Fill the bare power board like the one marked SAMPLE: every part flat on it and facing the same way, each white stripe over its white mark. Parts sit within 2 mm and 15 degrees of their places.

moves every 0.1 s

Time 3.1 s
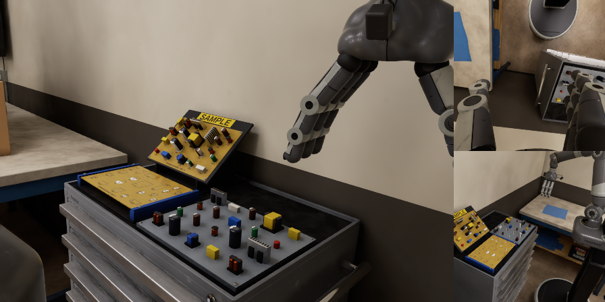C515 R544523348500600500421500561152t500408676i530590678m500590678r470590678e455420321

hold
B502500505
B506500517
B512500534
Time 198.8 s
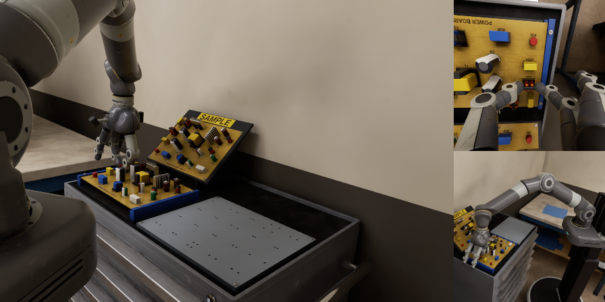C515 R426580507495600505429493570020t500477675i530598676m500520678r470596676e444469415

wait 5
Rt500506498m500491497
Rt500499500m500499500
Rt500498500m500501500
Rt500497500m500502500
Rt500496500m500503500
Rm500503500
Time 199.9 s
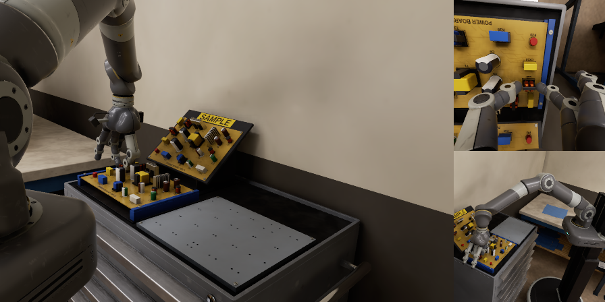C515 R426580507495600505429493570027t500473676i530598676m500523678r470596676e444469415

Rt500499500i500503498m500503500r500504498
Rt500499500i500515491r500516491
R500496500i500520487m500502500r500517490
R500489500i500519487r500516490
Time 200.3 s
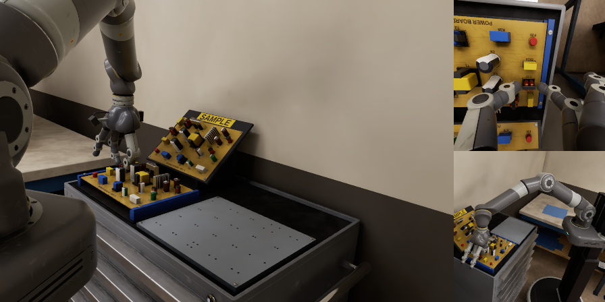C515 R426578507495600505429493570031t500472676i530613666m500526678r470610668e444469415

R500481500i500513490r500514489
R501476500i500508493r500512491
R501478500i500505496
R500486500r500504496
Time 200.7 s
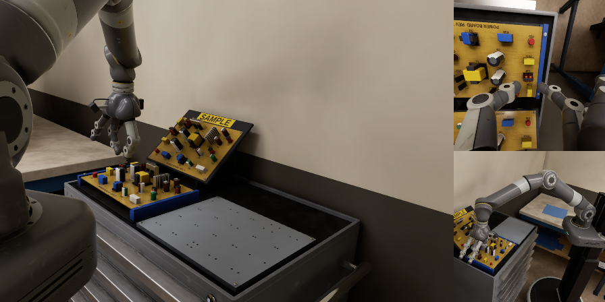C515 R426569507495600505429493570032t500471676i530624658m500527678r470624658e444465413

R500493500i500502499r500501499
Rr500501499
hold
hold
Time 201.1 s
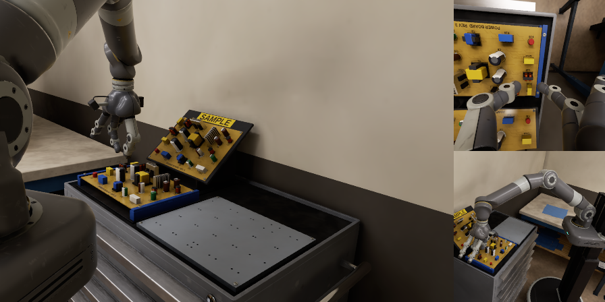C515 R426568507495600505429493571032t500471676i530624658m500527678r470625657e444464412

R501495498t500492500m500508500
R503489495t500483500m500517500
R508481487499500499500t500476500m500524500
R514474479498500498500t500472500m500527500
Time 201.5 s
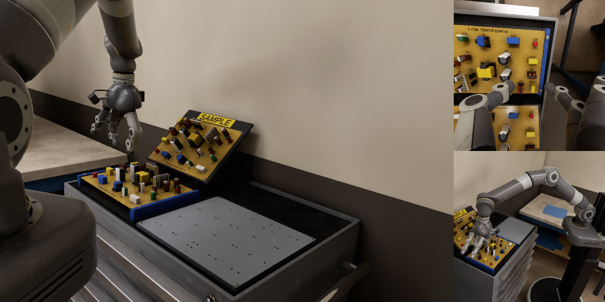C515 R428562503496600504429494570067t500455676i530623658m500545679r470625657e444460410

R518469472497500498500t500472500m500527500
R519468469497500498500t500473500m500527499
R517469473497500498500t500471499m500527499
R513472480497500498500t500476500m500524499
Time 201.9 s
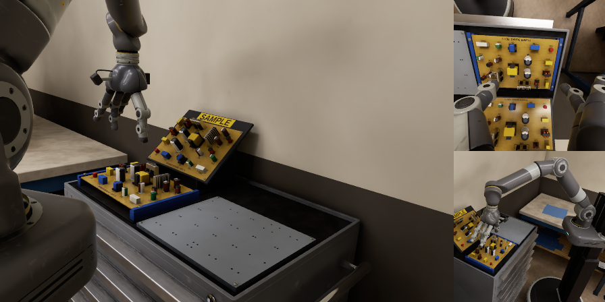C515 R435549491499600501429498570134t500422676i530623658m500579679r470625657e447447399

R507479489t500484501
R503486495t500493501m500507500
Rt500497500
R501498500t500496498
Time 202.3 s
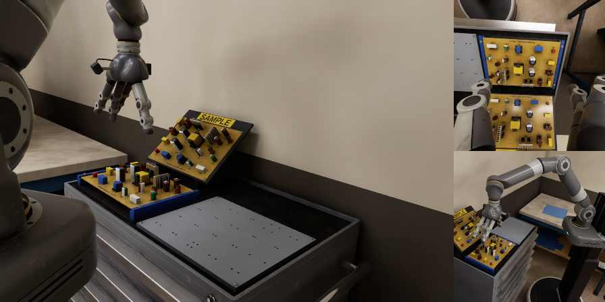C515 R436544489500600500429500570152t500411677i530623658m500591678r470625657e447443395

hold
R500500500t500497499
hold
hold
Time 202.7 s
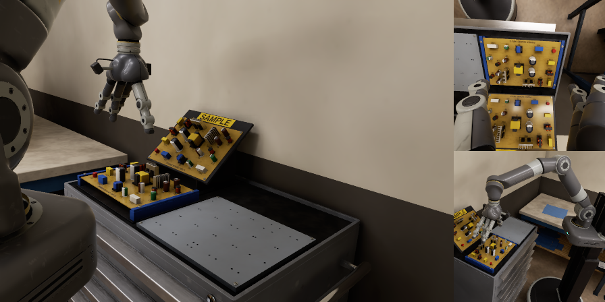C515 R436543489500600500429500570152t500407676i530623658m500591678r470625657e447443395

hold
hold
hold
hold
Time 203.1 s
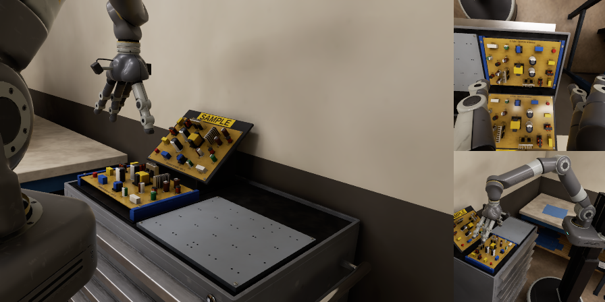C515 R436544489500600500429500570152t500407676i530623658m500591678r470625657e447443395

done
